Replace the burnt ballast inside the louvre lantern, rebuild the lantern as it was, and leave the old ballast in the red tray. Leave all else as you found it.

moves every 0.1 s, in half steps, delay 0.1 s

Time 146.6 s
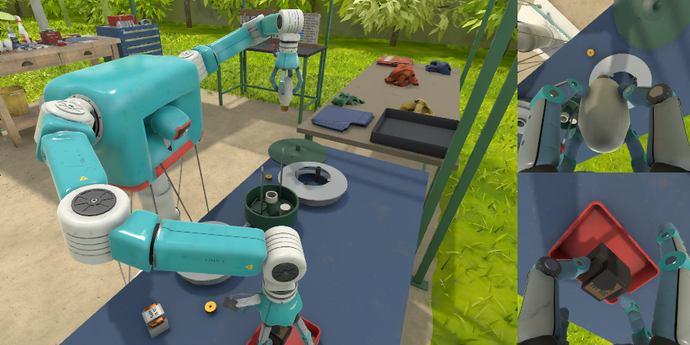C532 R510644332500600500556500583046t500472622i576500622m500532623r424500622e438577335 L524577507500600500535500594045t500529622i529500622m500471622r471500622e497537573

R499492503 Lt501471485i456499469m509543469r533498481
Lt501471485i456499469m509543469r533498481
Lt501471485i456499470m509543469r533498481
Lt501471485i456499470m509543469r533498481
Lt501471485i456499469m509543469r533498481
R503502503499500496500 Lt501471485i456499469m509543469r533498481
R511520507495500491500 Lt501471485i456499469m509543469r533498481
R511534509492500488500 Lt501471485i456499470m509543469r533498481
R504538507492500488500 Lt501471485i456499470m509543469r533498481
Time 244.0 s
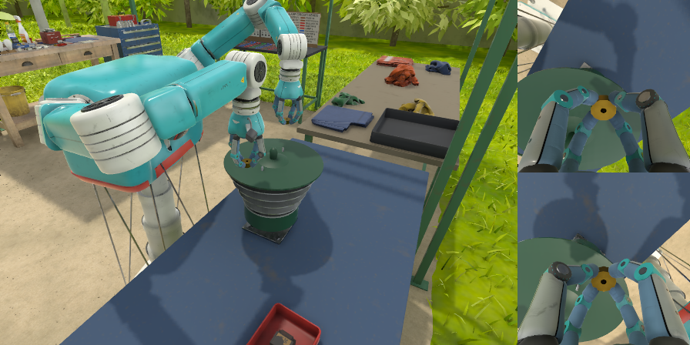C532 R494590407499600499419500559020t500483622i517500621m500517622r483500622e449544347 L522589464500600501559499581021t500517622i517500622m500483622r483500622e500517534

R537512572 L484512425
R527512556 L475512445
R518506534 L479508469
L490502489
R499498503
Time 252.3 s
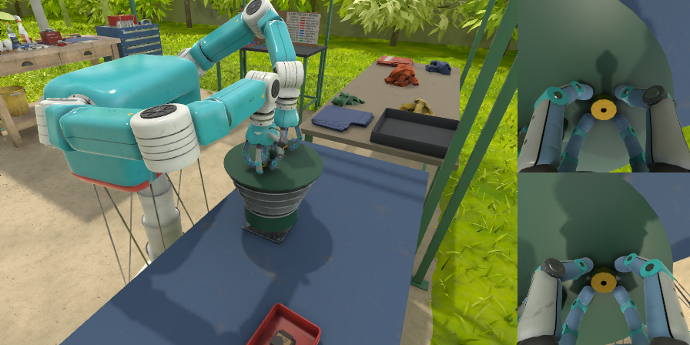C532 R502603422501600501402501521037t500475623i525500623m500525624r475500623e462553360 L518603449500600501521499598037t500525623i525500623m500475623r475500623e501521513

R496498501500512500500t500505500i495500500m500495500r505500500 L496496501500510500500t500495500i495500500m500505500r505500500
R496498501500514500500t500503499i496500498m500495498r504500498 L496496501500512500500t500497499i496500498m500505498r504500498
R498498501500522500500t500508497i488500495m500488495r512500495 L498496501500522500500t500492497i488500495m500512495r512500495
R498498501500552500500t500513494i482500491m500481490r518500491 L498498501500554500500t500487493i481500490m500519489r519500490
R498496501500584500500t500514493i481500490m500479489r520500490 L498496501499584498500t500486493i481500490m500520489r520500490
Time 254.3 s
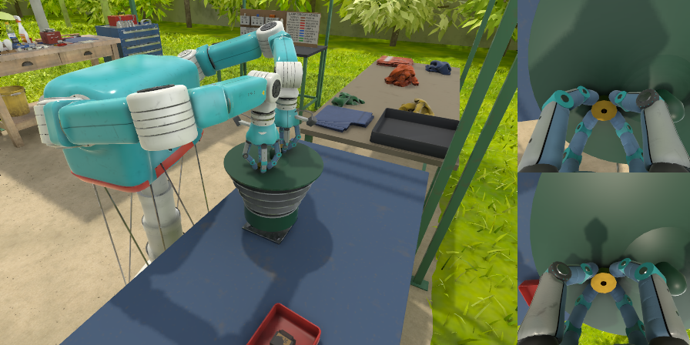C532 R502604422499600499600501500022t500482622i518500622m500518623r482500622e461544363 L519603449500600500500500400021t500517622i517500622m500483622r482500622e511538520

R496494501500594500500t500513493i482500490m500480489r519500489 L496496501498594501500
R496494501500558500500 L496496501500558500500
R496496501499520498500t500515492i479500489m500478487r521500488 L496496501500522500500
R496494501499504498500t500512494i483499492m500481490r518499491
Rt500513493i482499491m500480489r519499490
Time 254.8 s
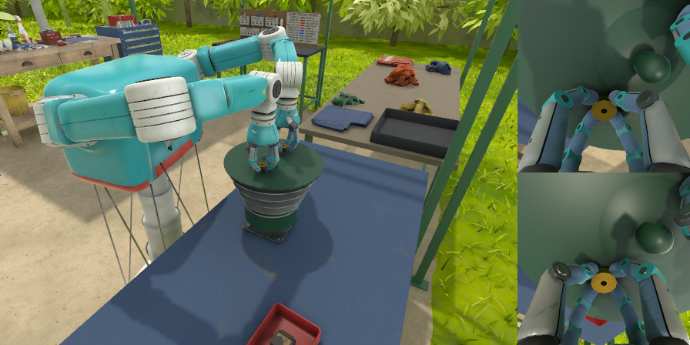C532 R502604422499600500580500439021t500483622i518500622m500517623r483500622e460541363 L519603448500600499439499420021t500517622i517500622m500483622r483500622e512542521

Rt500511495i485500493m500483492r515500493 L496496501500498500500t500493497i489500495m500512495r511500495
R498494501500496500500t500504499i495500498m500494498r505500498 L496496501500494500500t500497499i496500499m500504499r504500499
R498496501500490500500t500499500i501500500m500501500r499500500 L498496501500490500500t500501500i501500500m500499500r499500500
R498496501500482500500t500498500i502500500m500502500r498500500 L498496501500484500500t500502500i502500500m500498500r498500500
R498496501500472500500t500497499i503500499m500503499r497500499 L498496501500472500500t500503499i503500499m500497499r497500499
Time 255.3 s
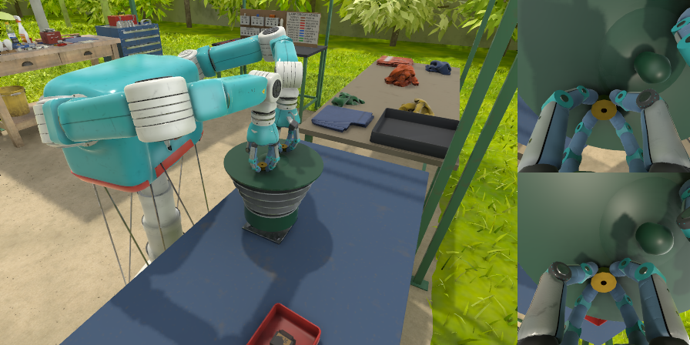C532 R502603422499600500581500442024t500481623i519500623m500519623r481500623e460542363 L519603449499600499443499418023t500519623i518500623m500482623r481500623e512542521

R498498501500442500500t500496500i504500500m500504500r496500500 L498496501502442499500t500504500i504500500m500496500r496500500e495486497
R498498501498414501500t500495500i505500500m500506500r495500500 L498496501501414497500t500505500i505500500m500494500r495500500
R498498501498402501500i504500501r496500501 L496496499499402498500t500504501i504500501r496500501
R498498501498398501500i503500501r497500501 L498498501500398500500i503500501r497500501
R498498501498400501500t500499501e502508499 L500498500500400500500
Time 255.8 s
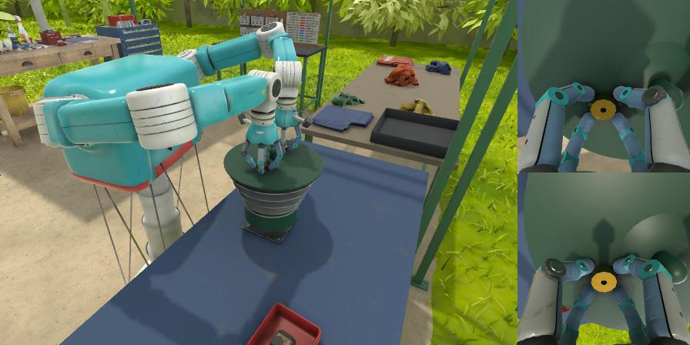C532 R502603422499600499600501500035t500476622i524500622m500524623r476500622e461545363 L518603448500600499500499400035t500525623i524500622m500476623r476500622e511538520

R498496501500400500500 L498498501500400500500e492478494
R498496501500398500500t500499500r499500500 L496496501500398500500i501500500r499500500
R496498501497398499500 L496496501500398500500
R498498501498400501500 L498498501502400499500
R498496501498398501500 L498498501502398499500
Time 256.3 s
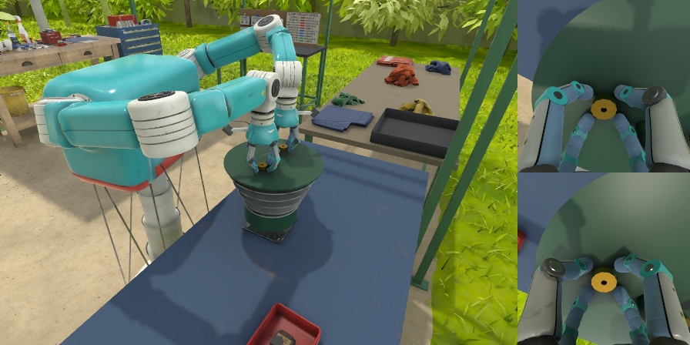C532 R502603422501600499558500582038t500474623i525500623m500526623r474500623e461548362 L518603449500600499582499442038t500526623i525500623m500474623r474500623e509533519

R498498501500398500500e499506496 L499496498499398498500
R498498501500398500500 L498496501499398498500
R498496501498398501500 L498496501500398500500e485474488
R498496501497398499500 L498496501500398500500
R498498501497400499500 L498496501500400500500
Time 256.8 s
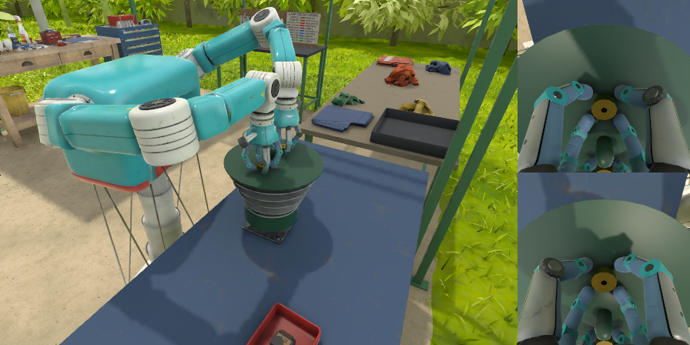C532 R502603422501600500466500594038t500474623i525500623m500526623r474500623e461550361 L518603448501600500594499534038t500526623i526500623m500474623r474500623e506528517

R498498501498398501500 L496498501500398500500
R498498501498400501500 L498498501500400500500
R498498501498406501500 L498496501500406500500
R496496501500442500500 L498496501500442500500
R498496501500478500500 L498496501500480500500
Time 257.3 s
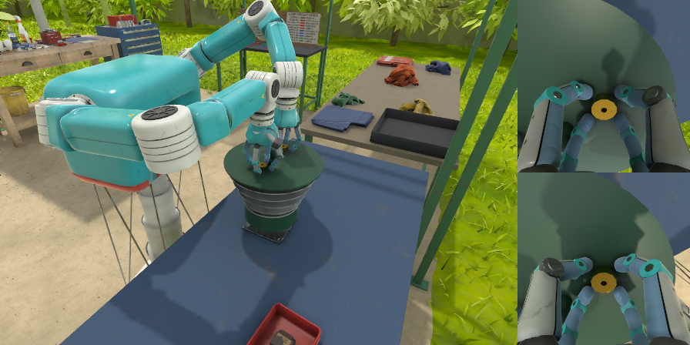C532 R502603422501600501404501529038t500474623i525500623m500526623r474500623e462554361 L518603448500600500528500596038t500526623i526500623m500474623r474500623e502522514

hold
hold
R498498501500504500500t500503500i496500500m500496500r504500500 L498498501500504500500t500496500i496500500m500503500r504500500
R498498501500508500500t500504500i495500500r505500500 L498498501500506500500t500495500i495500500m500504500r505500500
R498498501500510500500t500504500i495500500m500496500r505500500 L498498501500508500500t500495500i495500500m500504500r505500500
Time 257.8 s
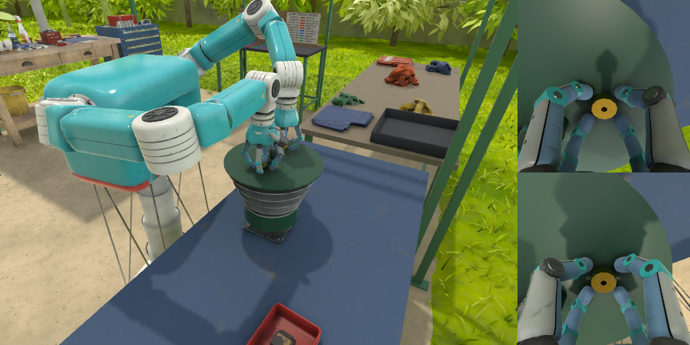C532 R502603422501600501402501520037t500475623i525500623m500525623r475500623e462554361 L518603448500600500520500598036t500525623i525500623m500475623r475500623e502521513

R498496501500512500500t500504500i495500500m500495500r505500500e497490499 L498498501500510500500t500495500i495500500m500504500r505500500
R498496501500514500500t500504500m500495500r504500500 L498496501500514500500i496500500m500504500r504500500
R498496501500522500500t500501500i497500499m500498499r503500499 L498496501500524500500t500498499i497500499m500502499r503500499
R498498501502552499500t500506498i490500496m500491496r510500496 L498498501500554500500t500493496i490500495m500509496r510500495
R498498501501584497500t500511494i481500490m500483491r518500490 L498498501500584500500t500488494i483500491m500516492r518500491
